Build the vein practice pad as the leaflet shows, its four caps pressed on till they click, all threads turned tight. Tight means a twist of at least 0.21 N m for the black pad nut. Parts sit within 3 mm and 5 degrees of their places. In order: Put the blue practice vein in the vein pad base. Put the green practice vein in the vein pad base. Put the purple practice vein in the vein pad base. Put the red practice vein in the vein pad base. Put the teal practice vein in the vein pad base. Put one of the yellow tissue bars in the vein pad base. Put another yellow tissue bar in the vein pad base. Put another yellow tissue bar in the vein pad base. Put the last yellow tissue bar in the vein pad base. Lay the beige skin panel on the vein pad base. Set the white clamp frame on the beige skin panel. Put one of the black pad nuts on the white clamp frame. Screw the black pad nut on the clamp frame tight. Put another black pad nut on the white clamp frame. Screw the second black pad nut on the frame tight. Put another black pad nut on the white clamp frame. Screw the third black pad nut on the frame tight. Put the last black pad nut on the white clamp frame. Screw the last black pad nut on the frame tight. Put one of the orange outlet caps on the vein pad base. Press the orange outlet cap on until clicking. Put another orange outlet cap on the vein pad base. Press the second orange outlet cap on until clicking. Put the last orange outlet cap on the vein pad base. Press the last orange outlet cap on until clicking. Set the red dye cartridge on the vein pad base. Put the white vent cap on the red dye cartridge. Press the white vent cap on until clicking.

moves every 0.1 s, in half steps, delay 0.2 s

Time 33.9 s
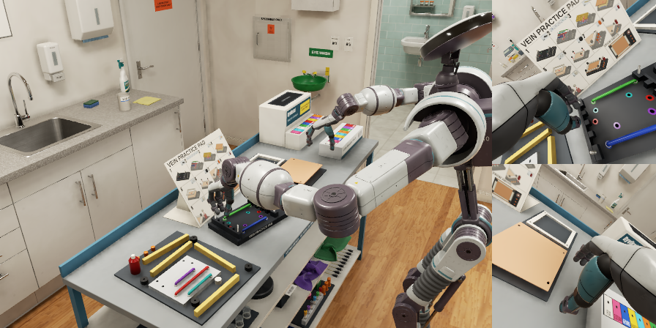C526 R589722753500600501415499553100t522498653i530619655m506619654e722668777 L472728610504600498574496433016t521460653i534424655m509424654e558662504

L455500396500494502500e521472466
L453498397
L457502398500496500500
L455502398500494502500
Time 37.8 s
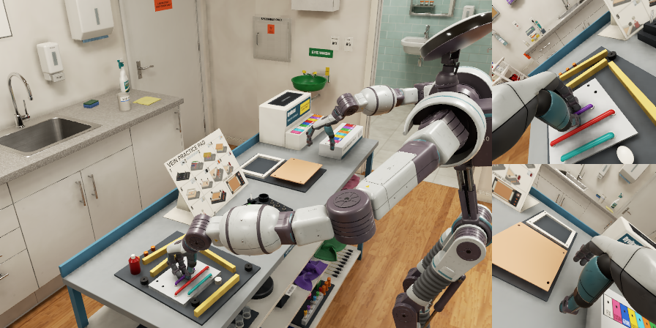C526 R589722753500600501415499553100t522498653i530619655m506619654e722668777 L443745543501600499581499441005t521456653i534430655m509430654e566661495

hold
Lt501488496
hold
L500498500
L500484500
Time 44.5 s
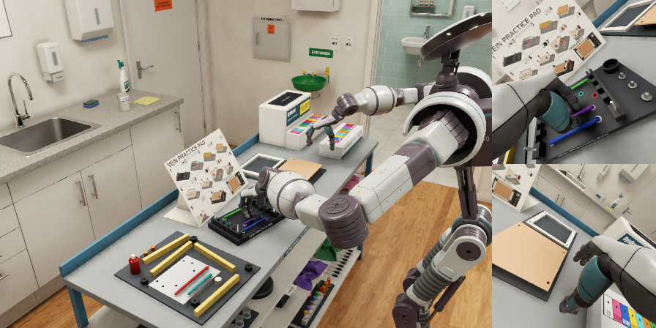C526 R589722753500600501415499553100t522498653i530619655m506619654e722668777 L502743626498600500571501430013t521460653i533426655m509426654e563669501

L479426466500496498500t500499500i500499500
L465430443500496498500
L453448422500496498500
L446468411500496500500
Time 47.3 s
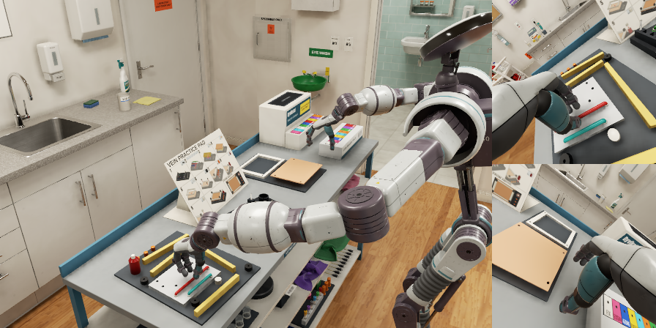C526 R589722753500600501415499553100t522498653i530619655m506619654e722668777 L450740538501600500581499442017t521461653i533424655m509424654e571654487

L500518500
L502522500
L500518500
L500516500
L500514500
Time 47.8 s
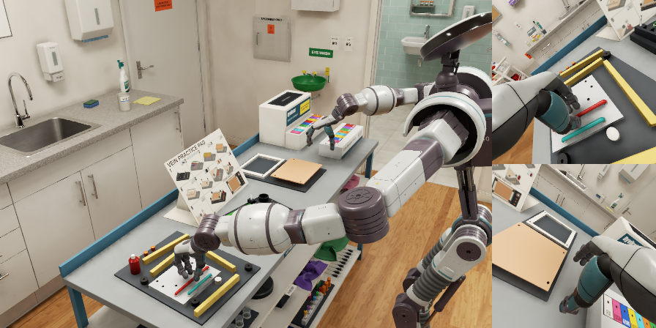C526 R589722753500600501415499553100t522498653i530619655m506619654e722668777 L450743538500600499581499442017t521461653i533424655m509424654e571655487

hold
L500504500
hold
Lt500496500i500504500m500503500
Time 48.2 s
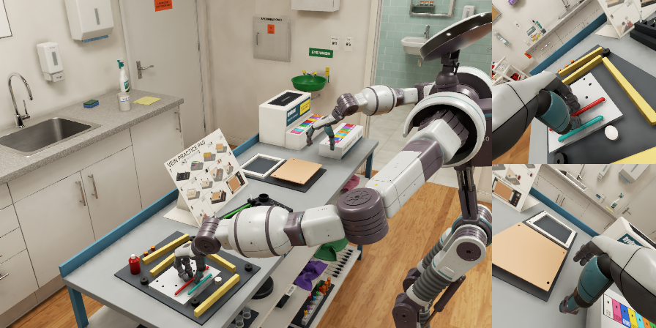C526 R589722753500600501415499553100t522498653i530619655m506619654e722668777 L450745538500600499581499442017t521461653i533424655m509424654e571656487

Lt500495500i500506500m500505500
Lt500495500i500506500
Lt500495500i500506500m500505500
Lt500495500i500506500m500505500
Lt500499500i500502500m500501500
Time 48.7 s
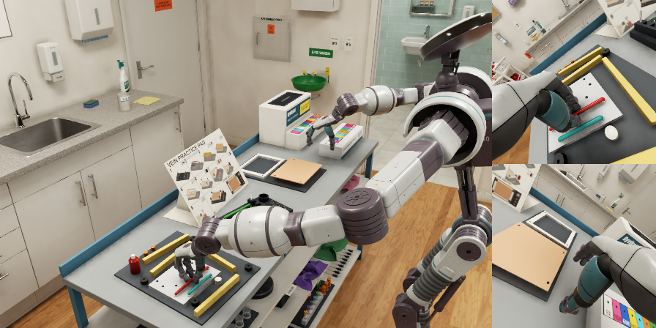C526 R589722753500600501415499553100t522498653i530619655m506619654e722668777 L450745538500600499581499442008t521457653i533429655m509428654e571656487

Lt500494498i499503498m500501499
Lt501489496i499505497m500503497
Lt502485495i499507497m499505497
hold
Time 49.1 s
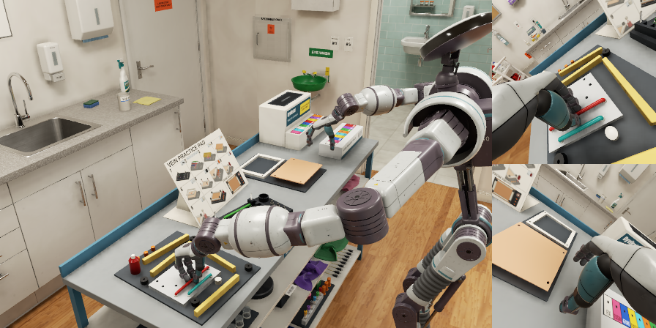C526 R589722753500600501415499553100t522498653i530619655m506619654e722668777 L450745538500600499581499442006t521456654i534431655m509430655e571656488

Lt501487496i498508498m499506498
hold
hold
hold
L500486498
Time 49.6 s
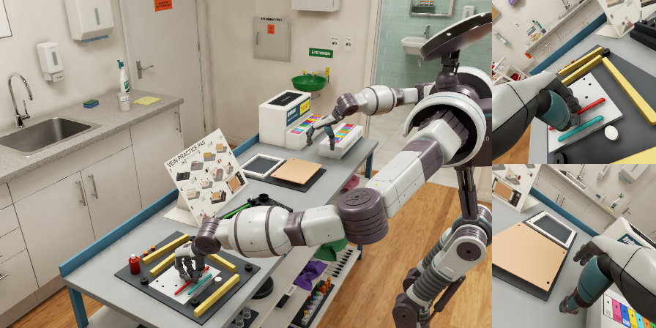C526 R589722753500600501415499553100t522498653i530619655m506619654e722668777 L450745538500600499581499442004t521455653i534431655m509430654e571656487

L500468500
L502444504500502500500
L507430511500504500500
L521422530500504500500
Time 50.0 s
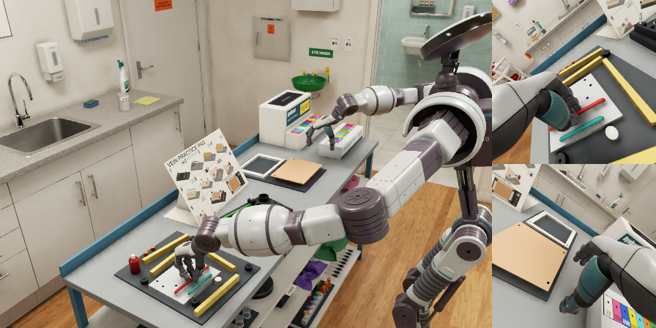C526 R589722753500600501415499553100t522498653i530619655m506619654e722668777 L450743538500600499581499442004t521455653i533431655m509430654e571655487

L536426551500504500500
L552444571500504498500
L559466583500506498500
L566486592
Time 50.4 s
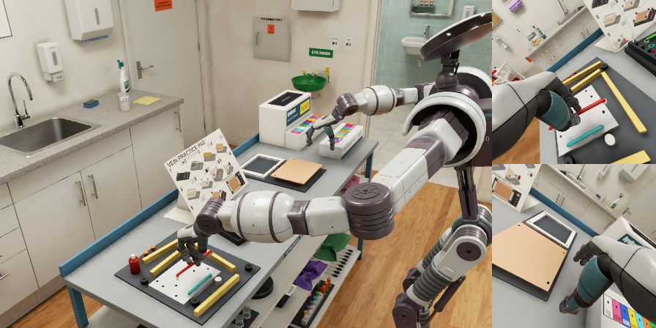C526 R589722753500600501415499553100t522498653i530619655m506619654e722668777 L453730542500600499580499440004t521455653i533431655m509430654e574648483

L566496594502506498500
L566498592
L564500592502506500500e496496504
L562500596500506500500
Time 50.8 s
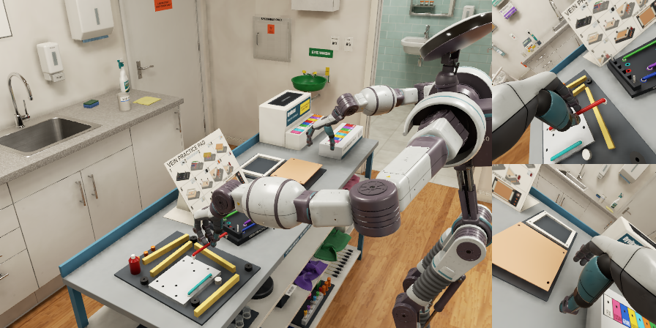C526 R589722753500600501415499553100t522498653i530619655m506619654e722668777 L465724559500600498578498438004t521455653i533431655m509430654e576645481

L558498599
L553502603500504498500
L547502605502506498500
L541500606
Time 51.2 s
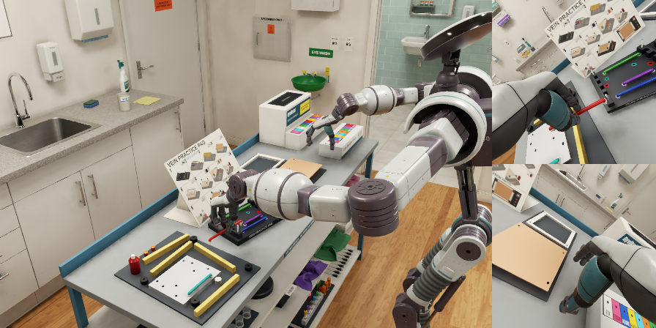C526 R589721753500600501415499553100t522498653i530619655m506619654e722668777 L478723577500600498576499435004t521455653i533431655m509430654e575646482

L535500609500504498500
L530502611500506498500e457540554
L526508611e455540560
L525520607500504500500
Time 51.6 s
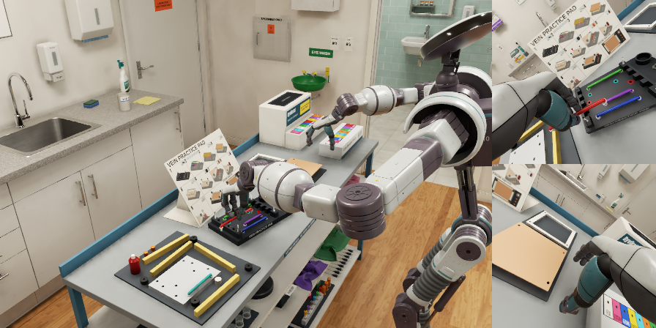C526 R589722753500600501415499553100t522498653i530619655m506619654e722668777 L488724601501600499574498432004t521455653i533431655m509430654e569653489

L523536598500504500500
L517550576500506500500
L512560549
L506560523500504500500
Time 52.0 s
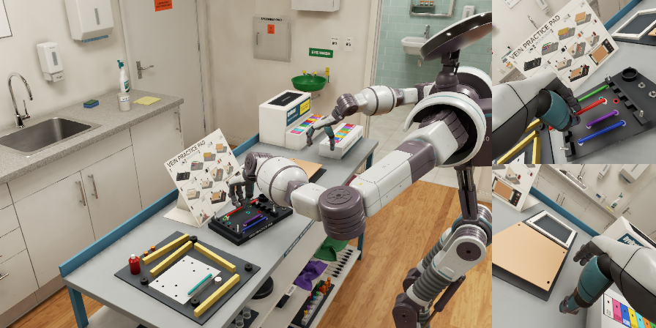C526 R589722753500600501415499553100t522498653i530619655m506619654e722668777 L493727623502600498571498430004t521455653i533431655m509430654e560662502

L501548508
L498526500
hold
L500500500
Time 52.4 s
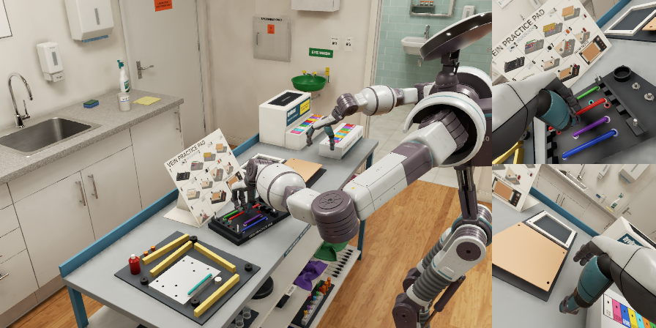C526 R589722753500600501415499553100t522498653i530619655m506619654e722668777 L494738629502600498569497428004t521455653i533431655m509430654e558669507

hold
hold
hold
L502506498502498502500
L502510500504496502500
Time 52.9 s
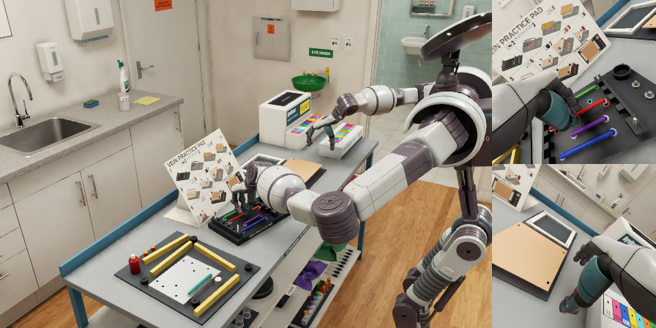C526 R589722753500600501415499553100t522498653i530619655m506619654e722668777 L494740629502600498569498428004t521455653i533431655m509430654e558670508

L502514500
L500512500
L500512500500498500500
hold
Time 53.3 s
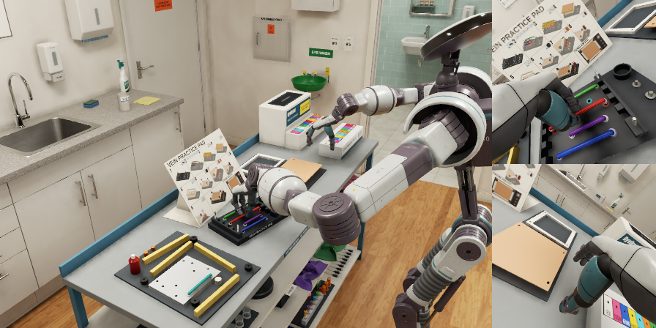C526 R589722753500600501415499553100t522498653i530619655m506619654e722668777 L495742629501600500571499429004t521455653i533431655m509430654e559670507

hold
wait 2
L500504500
L500508500
L500510500
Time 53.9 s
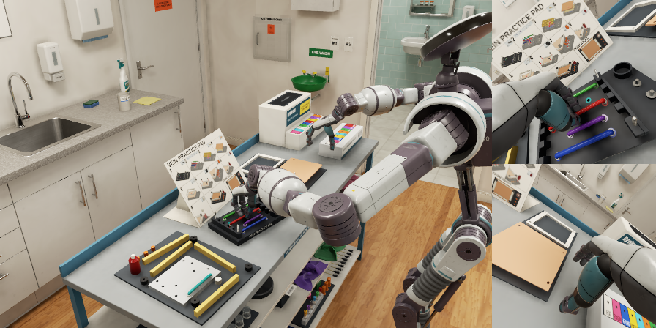C526 R589722753500600501415499553100t522498653i530619655m506619654e722668777 L495743629501600500571499430004t521455653i533431655m509430654e559671507

L500510500t502490497i499506497m500504498
Lt501497499i500502499m500501499
Lt500501500i500499500m500499500
hold
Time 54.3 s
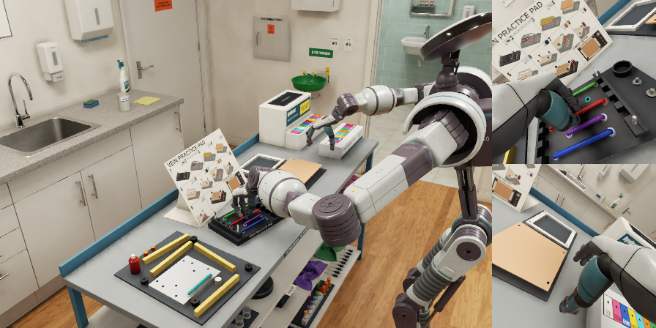C526 R589722753500600501415499553100t522498653i530619655m506619654e722668777 L495745629501600500571499430004t521455653i533432655m509430654e559672507

Li500499500m500499500
Lt500501500i500499500m500499500
Lt500503500i500497500m500497500
Lt500504500i499496500m500496500
Lt500504500i499496500m500498500
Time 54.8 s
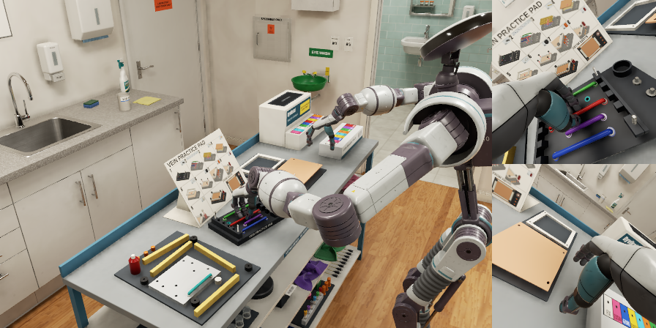C526 R589722753500600501415499553100t522498653i530619655m506619654e722668777 L495745629501600500571499430007t521457653i534430655m509428654e559672507

Lt500504500i500498500
L500498500
L502484498i500501500
L502464496t500504500i500498500m500499500
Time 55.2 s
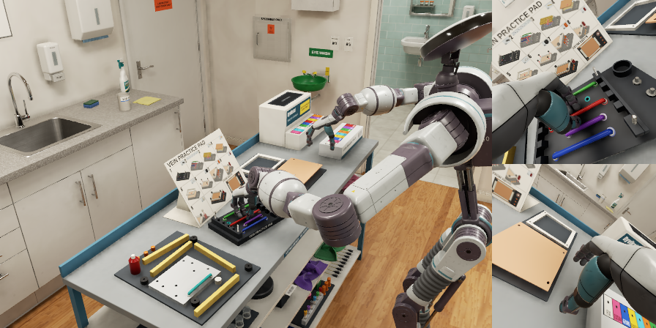C526 R589722753500600501415499553100t522498653i530619655m506619654e722668777 L495745629501600500571499430014t521460653i533426655m509425654e559672507

L499440492i500497500m500498500e499470488
L495428486500498500500t501500500i501498500e499464484
L485424463500496500500t501497500e507456470
L475432438500496500500
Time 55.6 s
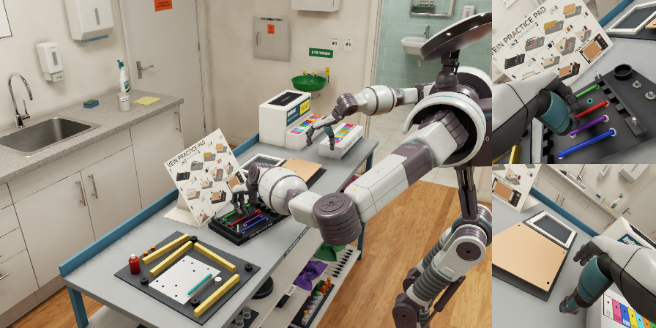C526 R589722753500600501415499553100t522498653i530619655m506619654e722668777 L495739629501600500571499430019t521464653i533424655m509425654e559669506

L465446415500496500500t500498500
L462466402500496500500
L461488394500496498500
L457496394500496500500
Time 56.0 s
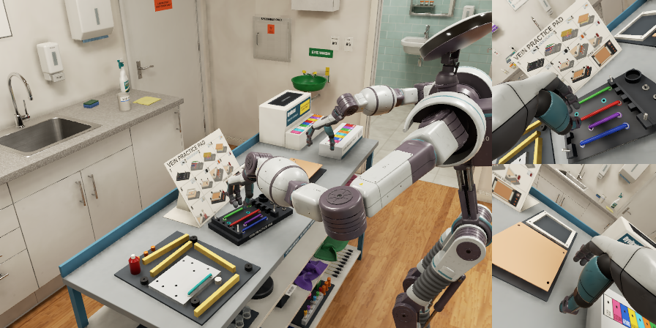C526 R589722753500600501415499553100t522498653i530619655m506619654e722668777 L490725618500600500573500432017t522461653i534424655m509424654e562660498

L455500394498496500500
L459502394498496500500
L459500394500496500500
L457498394500496500500
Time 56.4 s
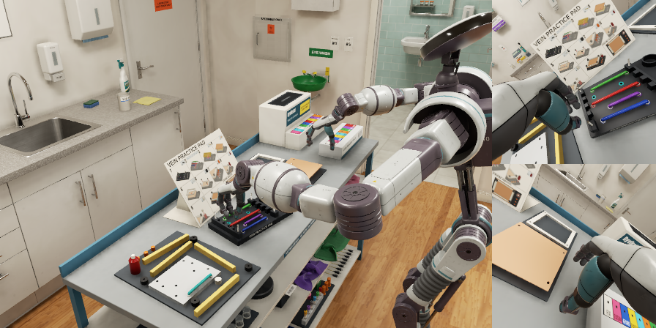C526 R589722753500600501415499553100t522498653i530619655m506619654e722668777 L482723597500600500575500434017t522461653i534424655m509424654e569653489

L457500394500496500500
L459500394500496500500
L459500392500496500500
L459502392498494500500
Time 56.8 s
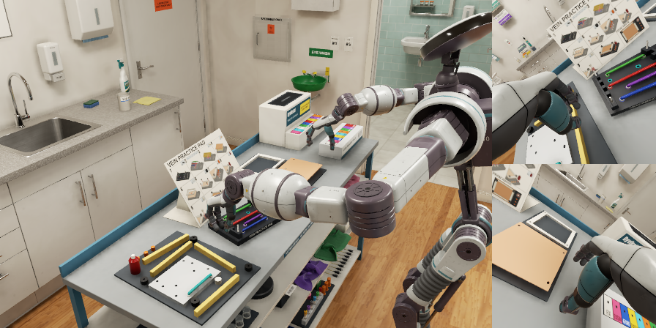C526 R589722753500600501415499553100t522498653i530619655m506619654e722668777 L474723575501600500577499436017t522461653i534424655m509424654e575647482

L457504394
L459508396498496500500
L461520398500496500500
L464536406500496500500
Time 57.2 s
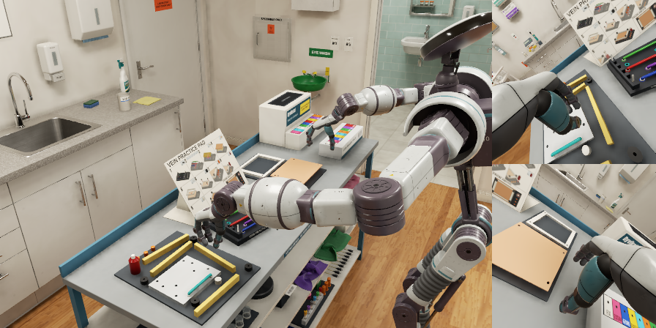C526 R589722753500600501415499553100t522498653i530619655m506619654e722668777 L465723554501600500579499438017t522461653i534424655m509424654e578643479

L472556429498496500500
L482566456498496500500
L492560481498496502500e491514509
L499548494e491508507
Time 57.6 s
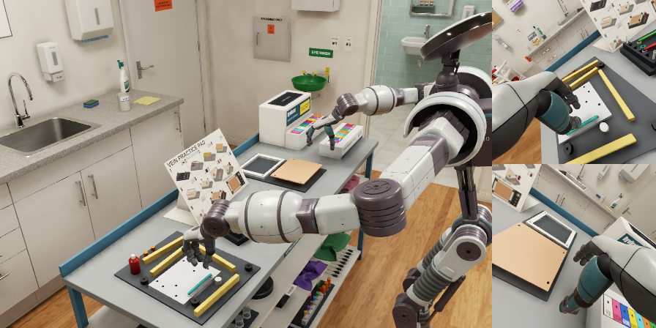C526 R589722753500600501415499553100t522498653i530619655m506619654e722668777 L459728537501600500580499440017t521461653i534424655m509424654e578645479

L500524500
hold
hold
hold
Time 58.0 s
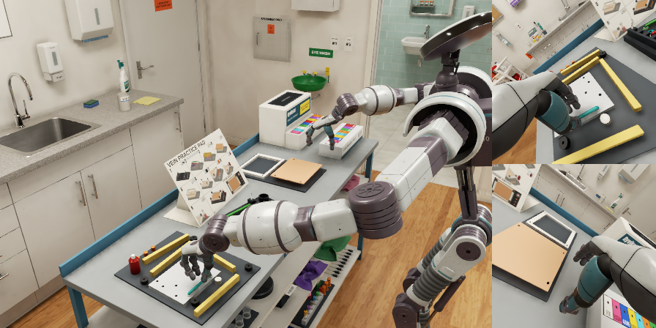C526 R589722753500600501415500553100t522498653i530619655m506619654e722668777 L457740533501600499581499441017t521461653i534424655m509424654e577647481

hold
hold
hold
L500510500502500498500
L500518500
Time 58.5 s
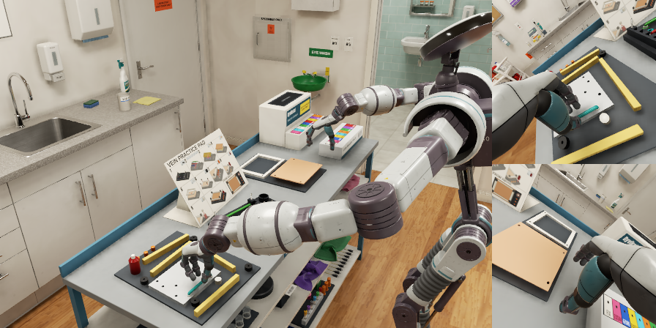C526 R589722753500600501415499553100t522498653i530619655m506619654e722668777 L457740533500600499581499441017t521461653i534424655m509424654e577647481

L498524500
L498518500
L500518500
L502514500
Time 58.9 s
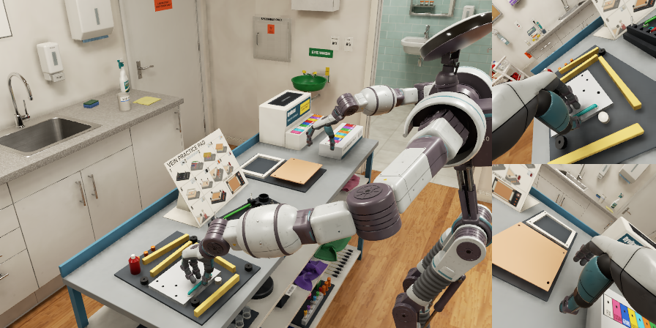C526 R589722753500600501415499553100t522498653i530619655m506619654e722668777 L457742533501600500581499441017t521461653i534424655m509424654e576649482

L500510500
hold
L500502500
Lt500499500i500503499m500502500
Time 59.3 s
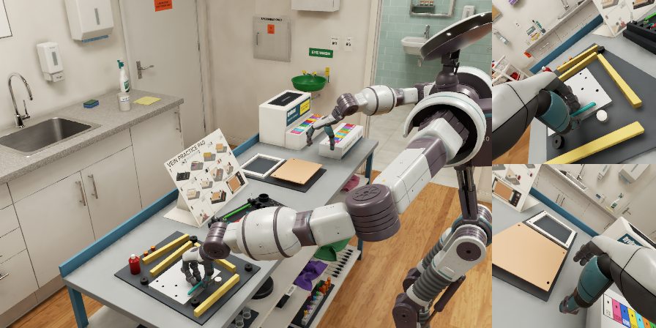C526 R589722753500600501415499553100t522498653i530619655m506619654e722668777 L457745533501600500581499441016t521461653i534424655m509424654e576650482

Lt500496500i500506500m500505500
Lt500496500
Lt500496500i500505500m500505500
Lt500496500i500507499m500505500
Lt500501500i500502499m500505500
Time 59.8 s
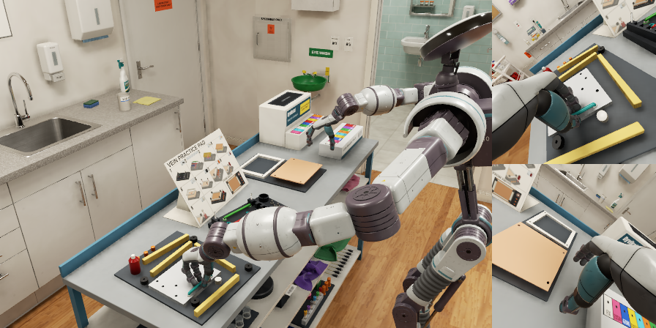C526 R589722753500600501415499553100t522498653i530619655m506619654e722668777 L457745533501600500581499441008t522457653i534429655m509428654e576650482

Lt500498499i499502499m500501499
L500502500t501492497i498503498m500502498
Lt501486496i498506498m500503497
Lm500505498
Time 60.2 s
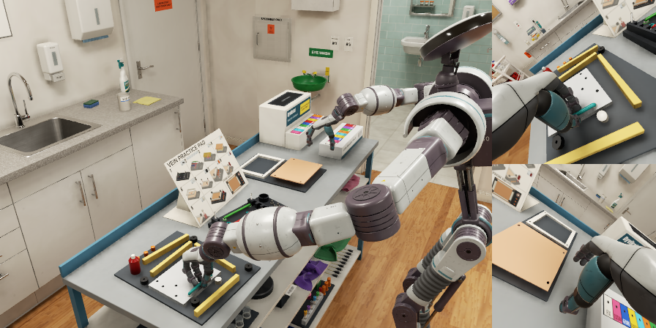C526 R589722753500600501415499553100t522498653i530619655m506619654e722668777 L457745533501600500581499441006t522457653i534431655m509431654e576650482

hold
Lm499505498
hold
hold
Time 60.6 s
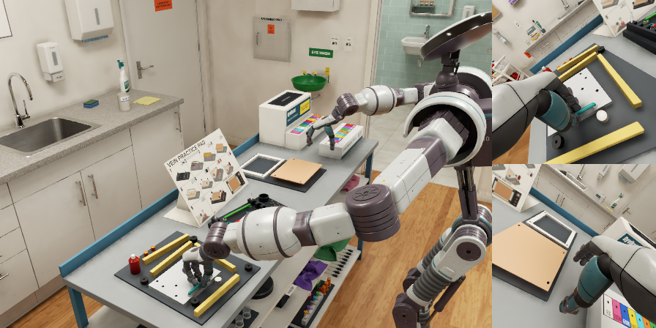C526 R589722753500600501415499553100t522498653i530619655m506619654e722668777 L457745533501600500581499441004t522455653i533431655m509430654e576650482

L500484500
L500466500
L500442504
L505432514500502500500
